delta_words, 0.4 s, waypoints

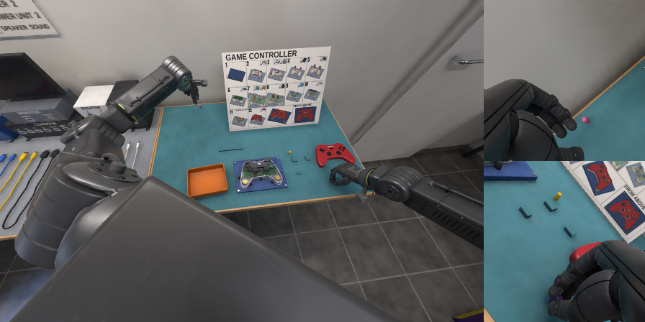R 342 546 243, 0 100 0, -38 0 93, 2, tips 13 32 105, 20 45 105, 6 48 105, -8 34 54, -18 33 49. L -202 464 595, 0 100 0, 12 0 -99, 17, tips 13 -24 104, 20 -54 105, 5 -54 105, -8 -34 56, -18 -33 50. Base. Head 29 59. Camera 566, 0 86 52, 100 0 0

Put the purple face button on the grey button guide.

R left 41 up 40 away 10 ccw 1 tipright 1 close 1t501503499i499498500m500498499r500500500l499500500 L right 0 open 1t500500500i500500500m500501500r500500500l500500500 B500500500
